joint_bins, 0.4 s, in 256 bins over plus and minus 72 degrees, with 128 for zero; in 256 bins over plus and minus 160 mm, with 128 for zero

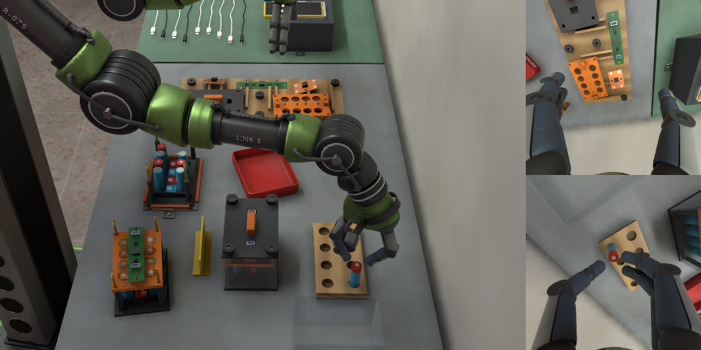R joints 1 36 53 -10 -53 -163, 726 -243 105, -7 2 -100, -96 26 7, 22, tips 0 -20 145, 12 19 146, -12 19 146. L joints 6 7 106 -40 -101 -113, 502 335 173, 0 0 -100, 9 100 0, 126, tips 0 75 145, 12 -74 147, -12 -74 147. Torso joints 783. Base. Camera 705 -1015 1004, -14 71 -69, 98 19 0

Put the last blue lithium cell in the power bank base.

128 130 116 125 139 132 37 128 130 128 128 126 128 128 125 128 128 128 128 128 128 128 255 128 128 128 128 128 128 128 128 128 128 128 128 128
